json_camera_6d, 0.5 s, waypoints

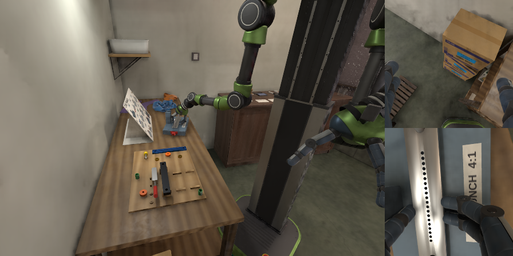R -92 -39 1323, -16 75 64, 98 18 3, 34, tips 0 -52 145, 12 -1 141, -12 -2 139. L 278 96 346, -48 88 -5, -69 -34 64, 126, tips 0 75 145, 12 -74 147, -12 -74 147. Base. Camera 618, 2 -89 -45
{"right": {"position": [-0.092, -0.039, 1.323], "rotation": [0.096, -0.630, 0.771, 0.983, 0.183, 0.028], "gripper": 0.034, "thumb": [0.000, -0.052, 0.145], "index": [0.012, -0.001, 0.141], "middle": [-0.012, -0.002, 0.139]}, "left": {"position": [0.278, 0.096, 0.346], "rotation": [-0.548, -0.338, -0.765, -0.687, -0.340, 0.642], "gripper": 0.126, "thumb": [0.000, 0.075, 0.145], "index": [0.012, -0.074, 0.147], "middle": [-0.012, -0.074, 0.147]}, "base": [0.000, 0.000, 0.000]}

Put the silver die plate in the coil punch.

{"right": {"position": [-0.092, -0.039, 1.323], "rotation": [0.097, -0.631, 0.770, 0.982, 0.186, 0.029], "gripper": 0.056, "thumb": [0.000, -0.071, 0.143], "index": [0.012, 0.008, 0.145], "middle": [-0.012, 0.010, 0.147]}, "left": {"position": [0.278, 0.096, 0.346], "rotation": [-0.547, -0.338, -0.765, -0.687, -0.340, 0.642], "gripper": 0.126, "thumb": [0.000, 0.075, 0.145], "index": [0.012, -0.074, 0.147], "middle": [-0.012, -0.074, 0.147]}, "base": [0.000, 0.000, 0.000]}
